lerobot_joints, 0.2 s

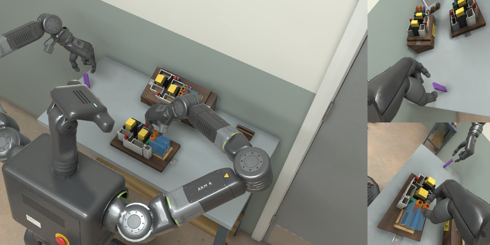R joints 124 40 -109 113 122 -46 -26, 420 -44 105, 0 1 -100, 6 100 1, 2, tips 15 34 124, 16 57 125, 6 45 62, -10 42 56, -22 41 51. L joints 122 67 -109 87 126 -67 -50, 520 338 108, 0 0 -100, -45 90 0, 25, tips 15 -19 124, 15 -74 126, 7 -44 74, -10 -40 66, -22 -39 60. Torso joints 185. Base. Camera -345 -509 1277, 57 27 -78, 50 -86 7
{"right_j1.pos": 124.3, "right_j2.pos": 40.4, "right_j3.pos": -109.1, "right_j4.pos": 112.7, "right_j5.pos": 122.4, "right_j6.pos": -46.1, "right_j7.pos": -26.4, "right_grip.pos": 2, "right_thumb_x.pos": 15.1, "right_thumb_y.pos": 33.8, "right_thumb_z.pos": 123.8, "right_index_x.pos": 16.3, "right_index_y.pos": 57.0, "right_index_z.pos": 124.8, "right_middle_x.pos": 6.5, "right_middle_y.pos": 45.0, "right_middle_z.pos": 62.4, "right_ring_x.pos": -10.0, "right_ring_y.pos": 41.9, "right_ring_z.pos": 56.3, "right_little_x.pos": -21.7, "right_little_y.pos": 41.1, "right_little_z.pos": 50.8, "left_j1.pos": 122.3, "left_j2.pos": 66.8, "left_j3.pos": -109.3, "left_j4.pos": 87.1, "left_j5.pos": 126.0, "left_j6.pos": -66.8, "left_j7.pos": -49.7, "left_grip.pos": 26, "left_thumb_x.pos": 14.5, "left_thumb_y.pos": -19.0, "left_thumb_z.pos": 124.1, "left_index_x.pos": 15.2, "left_index_y.pos": -74.4, "left_index_z.pos": 125.6, "left_middle_x.pos": 6.6, "left_middle_y.pos": -43.9, "left_middle_z.pos": 73.7, "left_ring_x.pos": -9.9, "left_ring_y.pos": -40.0, "left_ring_z.pos": 65.7, "left_little_x.pos": -21.7, "left_little_y.pos": -39.0, "left_little_z.pos": 59.5, "t1.pos": 185.3, "forward.pos": 0.0, "left.pos": 0.0, "turn_left.pos": 0.0}

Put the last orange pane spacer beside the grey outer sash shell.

{"right_j1.pos": 123.7, "right_j2.pos": 40.5, "right_j3.pos": -109.4, "right_j4.pos": 113.0, "right_j5.pos": 121.7, "right_j6.pos": -45.5, "right_j7.pos": -26.2, "right_grip.pos": 0, "right_thumb_x.pos": 16.2, "right_thumb_y.pos": 43.4, "right_thumb_z.pos": 120.8, "right_index_x.pos": 18.0, "right_index_y.pos": 47.7, "right_index_z.pos": 122.0, "right_middle_x.pos": 6.4, "right_middle_y.pos": 45.2, "right_middle_z.pos": 63.2, "right_ring_x.pos": -10.1, "right_ring_y.pos": 42.5, "right_ring_z.pos": 55.7, "right_little_x.pos": -21.4, "right_little_y.pos": 41.1, "right_little_z.pos": 50.7, "left_j1.pos": 122.3, "left_j2.pos": 66.8, "left_j3.pos": -109.3, "left_j4.pos": 87.2, "left_j5.pos": 126.0, "left_j6.pos": -66.8, "left_j7.pos": -49.7, "left_grip.pos": 26, "left_thumb_x.pos": 14.6, "left_thumb_y.pos": -18.8, "left_thumb_z.pos": 124.1, "left_index_x.pos": 15.1, "left_index_y.pos": -73.9, "left_index_z.pos": 125.6, "left_middle_x.pos": 6.6, "left_middle_y.pos": -44.0, "left_middle_z.pos": 73.5, "left_ring_x.pos": -9.9, "left_ring_y.pos": -40.0, "left_ring_z.pos": 65.8, "left_little_x.pos": -21.5, "left_little_y.pos": -39.0, "left_little_z.pos": 59.6, "t1.pos": 185.3, "forward.pos": 0.0, "left.pos": 0.0, "turn_left.pos": 0.0}
